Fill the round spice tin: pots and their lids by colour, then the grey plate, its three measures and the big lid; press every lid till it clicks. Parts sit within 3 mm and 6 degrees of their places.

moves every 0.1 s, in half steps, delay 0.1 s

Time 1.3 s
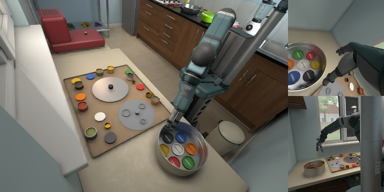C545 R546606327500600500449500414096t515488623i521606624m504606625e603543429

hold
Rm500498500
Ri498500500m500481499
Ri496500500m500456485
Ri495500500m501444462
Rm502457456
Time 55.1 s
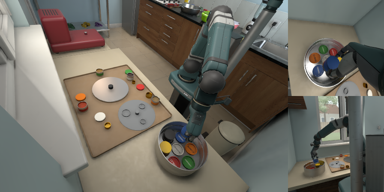C545 R565624323513595528466531411032t515515624i515580625m506545562e590539416

hold
R505538513497502499500
R511578524
R513588529
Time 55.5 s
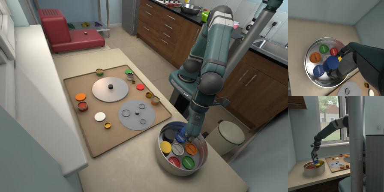C545 R566627324514595527465530411032t515515624i515580625m506545562e590539417

R512576526
R508558521
R506544515
R504530509
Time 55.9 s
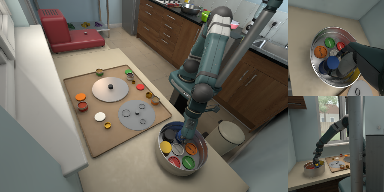C545 R568644329514595527465530411032t515515624i515580625m506545562e590540415

R502518506
R501510502
hold
hold
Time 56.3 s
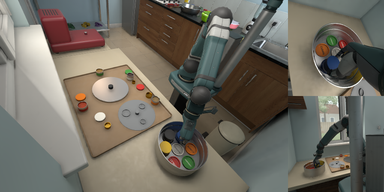C545 R569648330514595527465530411032t515514624i515579625m506545562e589540414

R500500500t501511499i501490499
Rt500504500i500497500
R500498500t500499500i500501500
Rt500497500i500503500
Rt500496500i500504500
hold
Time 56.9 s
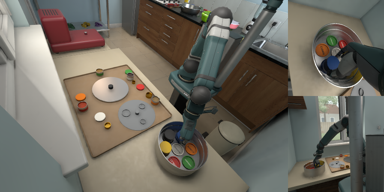C545 R569647330514595527465530411035t515513624i515581625m506545562e590540414

R499490496
R495478493
R494462489m500500501
R493450486m500499505
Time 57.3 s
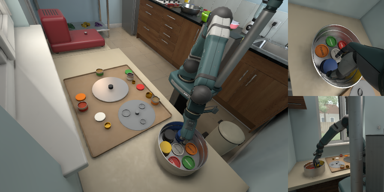C545 R568645329514595527465530411040t515510624i515584625m506545562e590540415

R491440482m500498507
R491436482m500498508
R492440484m500500506
R494450485500502500500m500501505
